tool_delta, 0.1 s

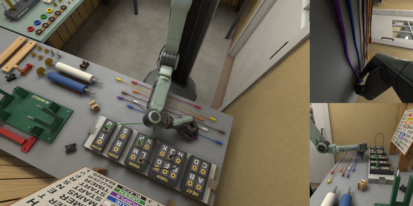R 223 837 184, 60 50 -62, 72 0 70, 9, tips 20 37 148, 21 78 150, 9 53 82, -14 49 73. Base. Camera 852, 2 91 41, 100 -2 0

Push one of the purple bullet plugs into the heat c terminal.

R497500499500500500499t500500500i500499500m500500502r500500502 B500500500
